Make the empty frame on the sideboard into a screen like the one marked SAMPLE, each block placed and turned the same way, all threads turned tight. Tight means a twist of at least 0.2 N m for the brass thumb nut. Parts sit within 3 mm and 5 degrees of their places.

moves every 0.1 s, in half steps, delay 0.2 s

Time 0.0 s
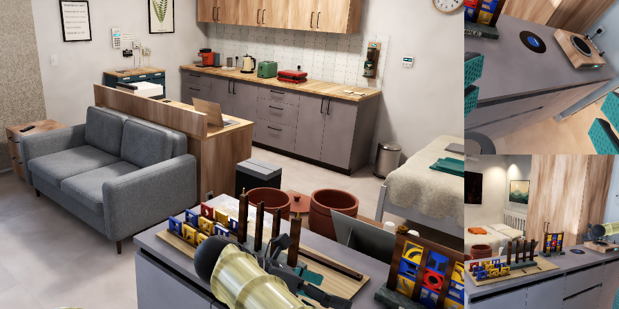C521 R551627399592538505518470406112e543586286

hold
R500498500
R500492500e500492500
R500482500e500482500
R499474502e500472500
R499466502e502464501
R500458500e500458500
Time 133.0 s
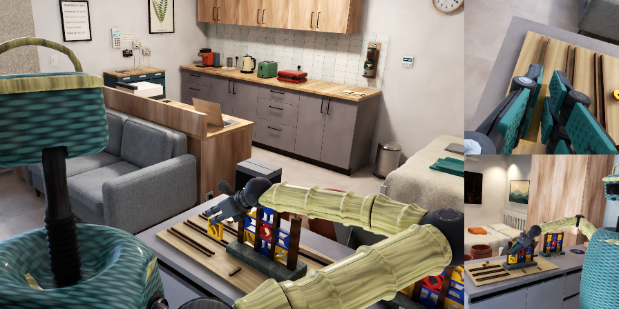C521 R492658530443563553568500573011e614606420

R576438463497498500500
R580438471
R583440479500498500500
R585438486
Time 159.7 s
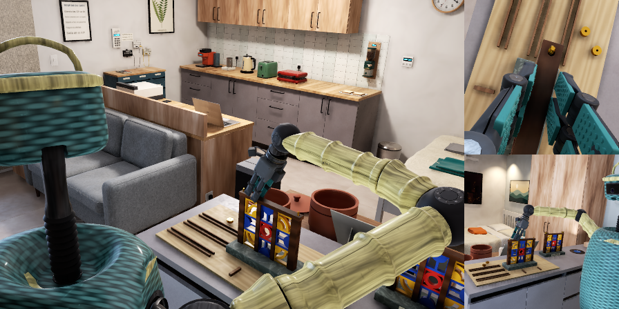C521 R523640539468590529568500574023e610594422

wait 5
R500500500500500500527
hold
hold
hold
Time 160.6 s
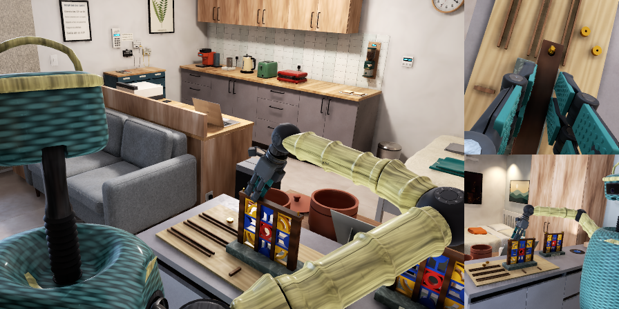C521 R523640539468590529568501574026e610594422

hold
hold
R497494500
R498480499
R500464503498502499500
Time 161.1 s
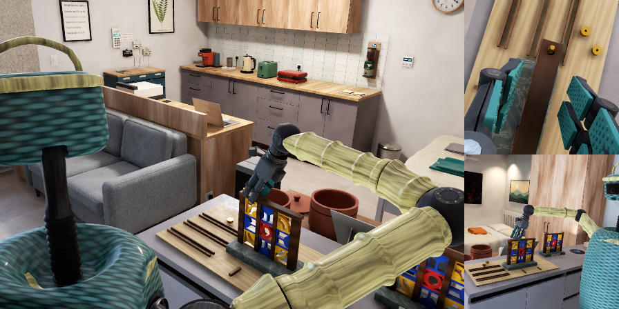C521 R523640539468590529568501574050e610594422

R503448515497510497500
R505448531498518496500
R509472545497526495500
R513500556492530494500
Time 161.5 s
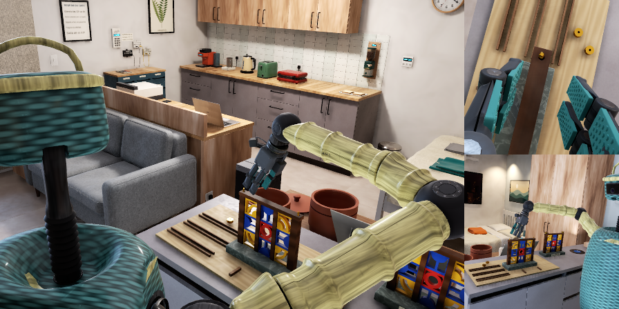C521 R524632541470591530571501570050e608590423

R515518560492534494500
R513528559492536494500
R512530557492536494500
R507530556492534494500
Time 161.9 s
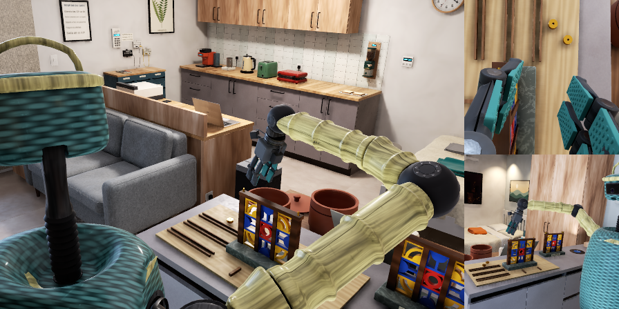C521 R527632553480593530586501552050e602584431

R500532555491534495500
R495534556491536495500
R489534553493536496500
R480536551493536496500
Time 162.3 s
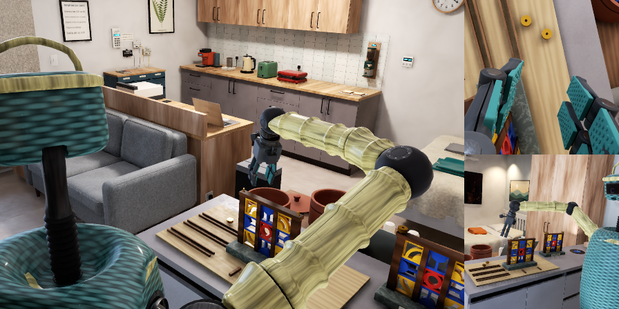C521 R529639565491596527596501528050e593580442

R473534548491536498500
R465532544491536498500
R458532538491534498500
R453532534493534499500
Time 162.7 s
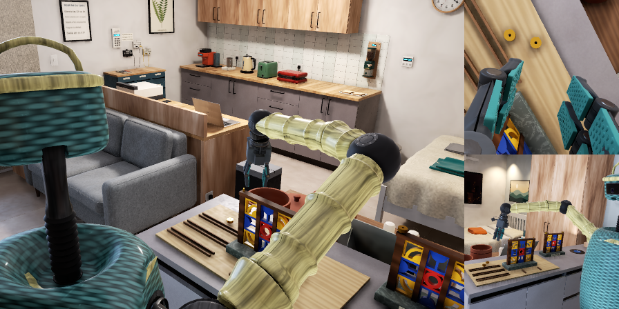C521 R524646576499598521600501501050e581578456

R453534531492536501500
R455538528492536501500
R457540526493534502500
R462546523492534504500
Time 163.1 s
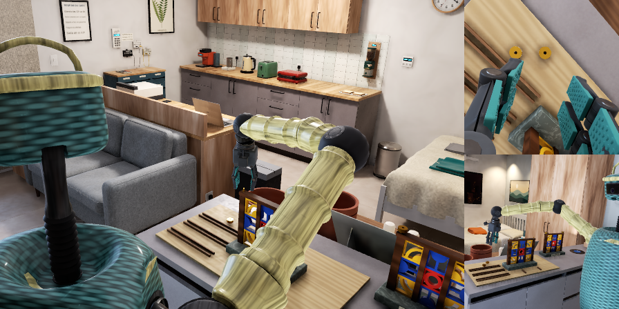C521 R514654584503599513597500474050e568578468

R469552518492534504500
R474558515492534504500
R478562513493534505500
R482566509493532505500
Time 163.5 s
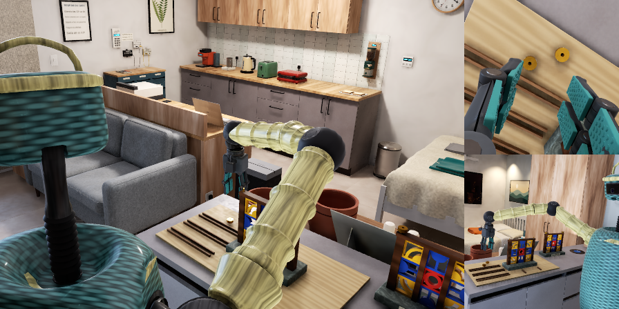C521 R507665588503600506587500450050e557582478

R488566505496524505500
R493560502497514503500
R497544500
R498526499500502500500
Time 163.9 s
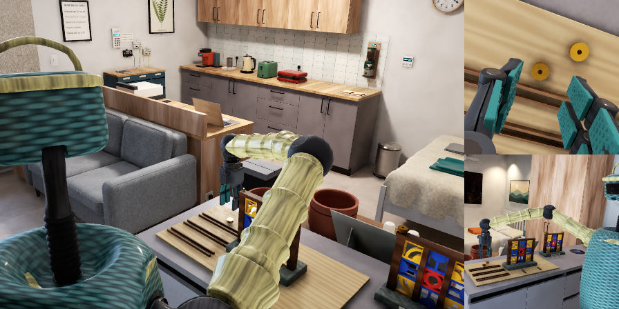C521 R504679590501600501575500433050e553589484

R498510499
hold
hold
hold
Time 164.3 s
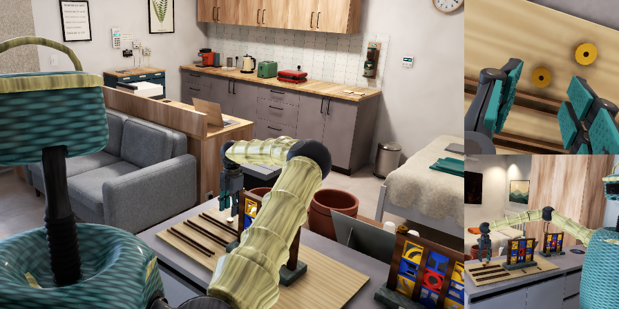C521 R503684590500600500573500432050e552592485

hold
hold
R501498498
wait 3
R500514500
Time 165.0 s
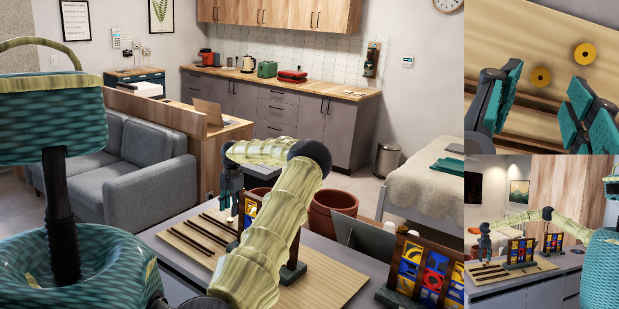C521 R504684590500600500574500432050e552592485

R500528500502500501500
R500540500
R502544501
R499536502
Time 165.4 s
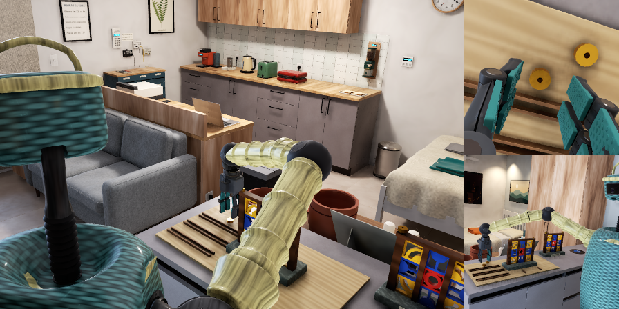C521 R504687590500600501574500432050e553594486

R497522500
R498510499
hold
hold
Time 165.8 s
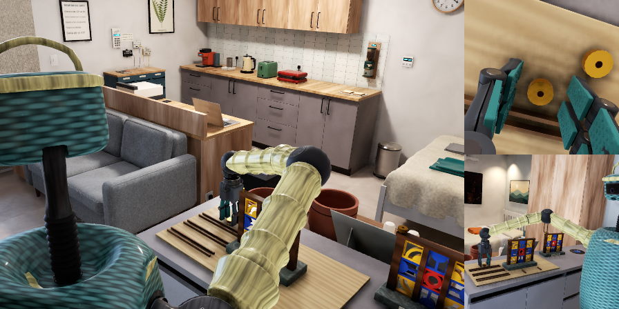C521 R504695591500600501574501432050e553598487

R500500500500500500460
R498500499500500500460
R498500499500500500460
R500498500500500500464
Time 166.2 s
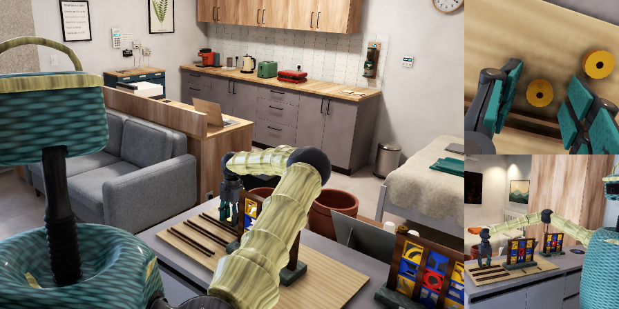C521 R504695590500600501574501432050e553598487

hold
hold
hold
hold
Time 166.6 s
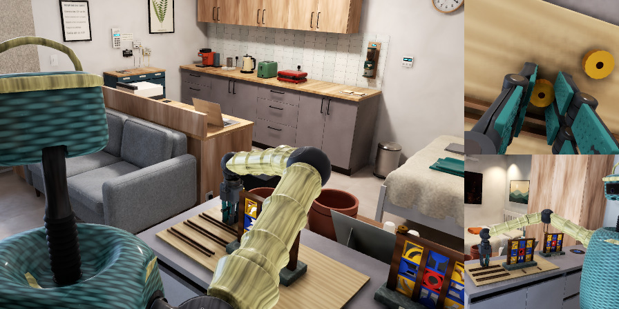C521 R504695590500600501574501432021e553598487

R497482500500498500500
R498462499500494500500
R500446497500478500500
R501440496500460500500
R501444496500448500500
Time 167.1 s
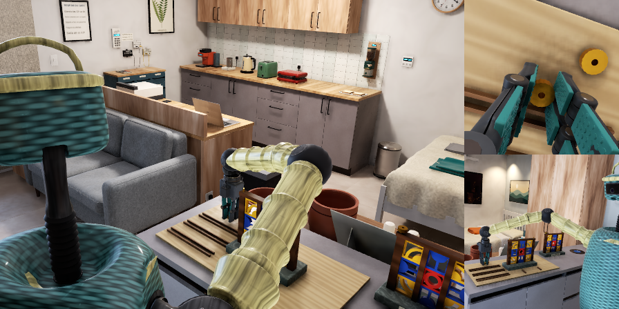C521 R504690590500600501576501435021e553596486

R500452494499442502500
R501460493497440500500
R501460493500440500500
R501460490500440500500
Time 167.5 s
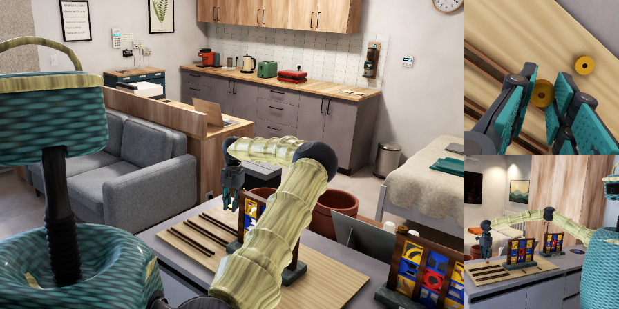C521 R504679589499600501595501470021e556593484

R503460487500440500500
R503462487500440500500
R502462486499438502500
R503462484497438500500
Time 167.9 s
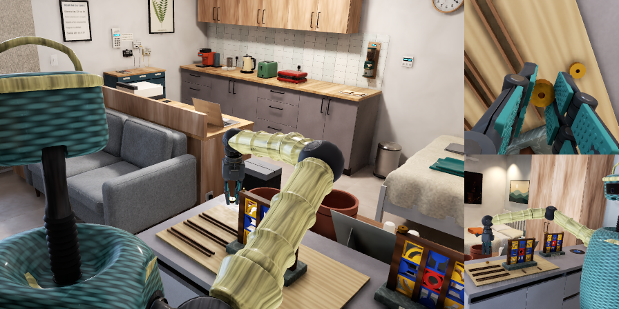C521 R505670587499600501599501515021e559591481

R504464483498440499500
R504466480500440500500
R504466477499440502500
R507466477499440502500
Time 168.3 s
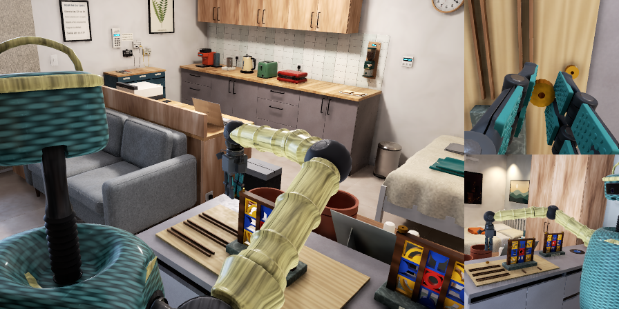C521 R506662583499600500581500558021e562590478

R505468475500440500500
R505468475500440500500
R504468474499438502500
R506468474497440500500
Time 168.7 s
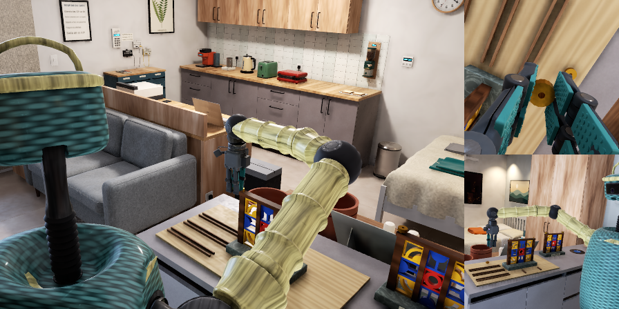C521 R507655578499600500547500588021e567589474

R506470474498440499500
R505468475500440500500
R505468475499438502500
R506468474497440500500
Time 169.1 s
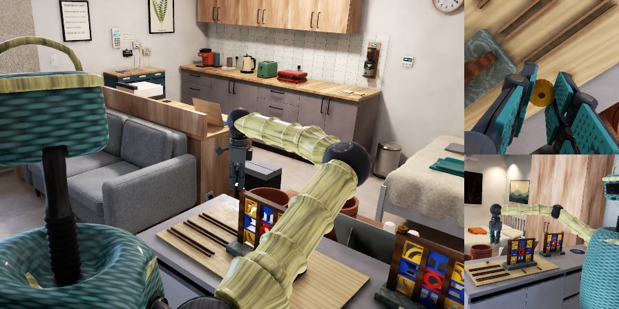C521 R508648573500600500503500600021e572588471

R506470474498440499500
R505470475500440500500
R505468475499440502500
R506468474499440502500
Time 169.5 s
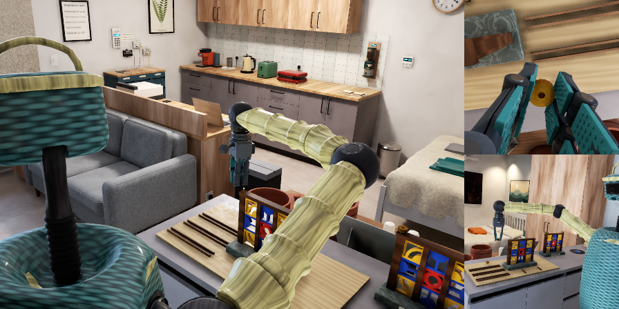C521 R510642567500600499458501591021e576587467

R504468474500438500500
R505468475500438500500
R505468475498440499500e515506489
R506470474498440499500
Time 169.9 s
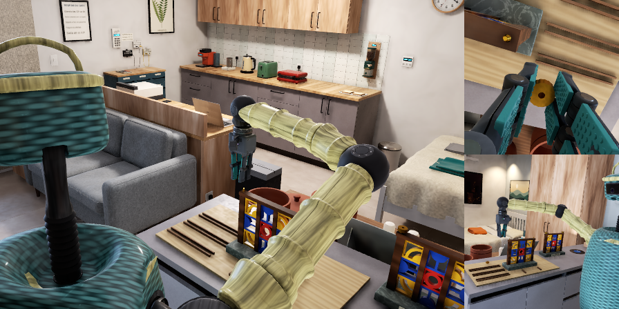C521 R511635562500600500422500562021e579587463

R506472474497440500500
R506474471499442502500
R506484468500444500500
R506506471500452500500
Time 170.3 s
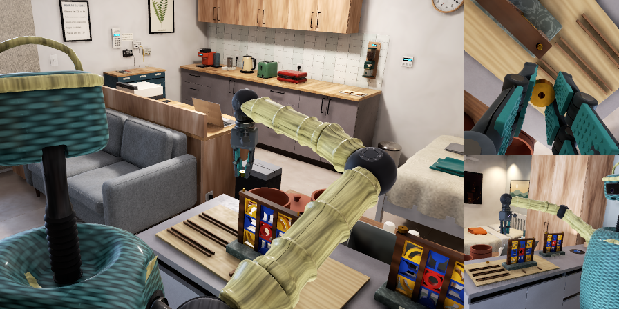C521 R513629556500600499402501522021e583588460

R504528480499464502500
R502534491497478500500
R500526497498490499500
R498514499
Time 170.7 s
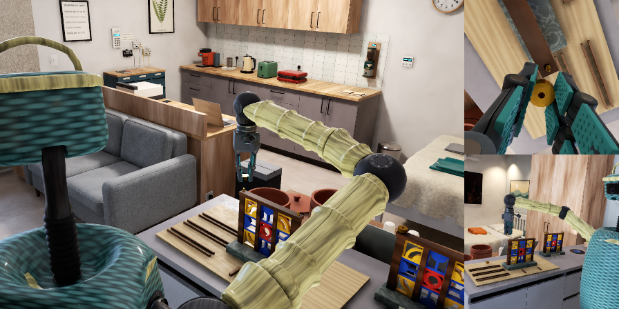C521 R514631551500600500401500490021e587590457

hold
hold
hold
R498500490
